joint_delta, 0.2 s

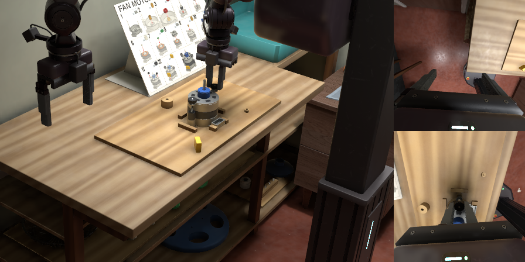R joints 81 43 -125 90 -48 -7 -142, 437 -258 109, 0 0 -100, -99 -15 0, 23. L joints -38 127 8 115 -46 12 136, 401 369 294, 0 0 -100, 0 -100 0, 110. Torso joints 894. Base. Camera -479 1218 953, 47 -72 -50, -82 -57 6

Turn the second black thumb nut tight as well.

R482508527495487492601477 B500500500
